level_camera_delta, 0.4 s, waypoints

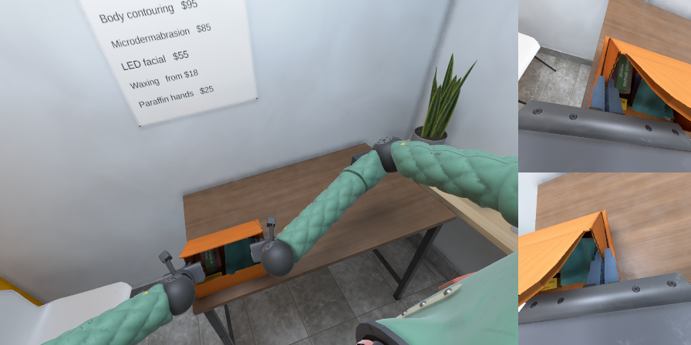R -67 714 492, -23 66 72, 96 4 27, 3. L -316 717 415, -23 66 72, 94 -3 33, 3. Base. Camera 856, -7 64 77, 99 12 0

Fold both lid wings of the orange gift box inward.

R502514495507499502501 L500513495507500503501 B500500500
